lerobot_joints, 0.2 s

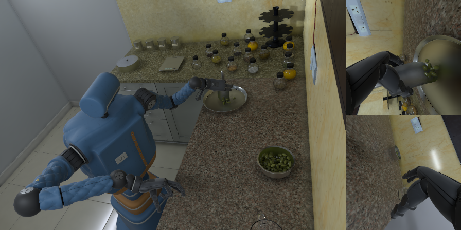R joints 136 44 -125 126 -138 35 -136, 556 -109 1011, 58 -5 -81, 42 87 24, 96, tips 17 -10 123, 29 104 124, 6 104 125, -13 40 66. L joints -12 42 55 134 14 -92 -21, 306 672 963, -19 75 -64, -95 -29 -6, 59, tips 17 -6 124, 27 -83 125, 6 -78 124, -14 -43 56. Torso joints 269. Camera 1104 -411 1900, -61 49 -62, 74 63 -23
{"right_j1.pos": 136.4, "right_j2.pos": 43.7, "right_j3.pos": -125.0, "right_j4.pos": 125.8, "right_j5.pos": -138.2, "right_j6.pos": 34.5, "right_j7.pos": -135.5, "right_grip.pos": 100, "right_thumb_x.pos": 16.5, "right_thumb_y.pos": -10.4, "right_thumb_z.pos": 122.6, "right_index_x.pos": 28.8, "right_index_y.pos": 103.7, "right_index_z.pos": 124.3, "right_middle_x.pos": 5.6, "right_middle_y.pos": 104.2, "right_middle_z.pos": 124.9, "right_ring_x.pos": -13.1, "right_ring_y.pos": 40.0, "right_ring_z.pos": 66.3, "left_j1.pos": -12.1, "left_j2.pos": 41.5, "left_j3.pos": 55.0, "left_j4.pos": 133.6, "left_j5.pos": 13.8, "left_j6.pos": -91.9, "left_j7.pos": -21.0, "left_grip.pos": 61, "left_thumb_x.pos": 16.7, "left_thumb_y.pos": -5.7, "left_thumb_z.pos": 124.0, "left_index_x.pos": 26.8, "left_index_y.pos": -82.9, "left_index_z.pos": 124.9, "left_middle_x.pos": 5.6, "left_middle_y.pos": -78.4, "left_middle_z.pos": 124.2, "left_ring_x.pos": -13.6, "left_ring_y.pos": -43.0, "left_ring_z.pos": 56.1, "t1.pos": 269.2}

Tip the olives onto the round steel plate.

{"right_j1.pos": 136.4, "right_j2.pos": 43.7, "right_j3.pos": -125.0, "right_j4.pos": 125.8, "right_j5.pos": -138.2, "right_j6.pos": 34.5, "right_j7.pos": -135.5, "right_grip.pos": 100, "right_thumb_x.pos": 16.6, "right_thumb_y.pos": -10.5, "right_thumb_z.pos": 122.9, "right_index_x.pos": 28.5, "right_index_y.pos": 103.6, "right_index_z.pos": 124.3, "right_middle_x.pos": 5.6, "right_middle_y.pos": 104.4, "right_middle_z.pos": 124.9, "right_ring_x.pos": -13.6, "right_ring_y.pos": 40.0, "right_ring_z.pos": 66.7, "left_j1.pos": -12.1, "left_j2.pos": 41.5, "left_j3.pos": 55.1, "left_j4.pos": 133.6, "left_j5.pos": 13.8, "left_j6.pos": -91.9, "left_j7.pos": -21.1, "left_grip.pos": 46, "left_thumb_x.pos": 19.3, "left_thumb_y.pos": -38.6, "left_thumb_z.pos": 121.0, "left_index_x.pos": 24.9, "left_index_y.pos": -62.1, "left_index_z.pos": 122.0, "left_middle_x.pos": 5.6, "left_middle_y.pos": -62.3, "left_middle_z.pos": 119.4, "left_ring_x.pos": -13.4, "left_ring_y.pos": -42.5, "left_ring_z.pos": 56.6, "t1.pos": 269.2}
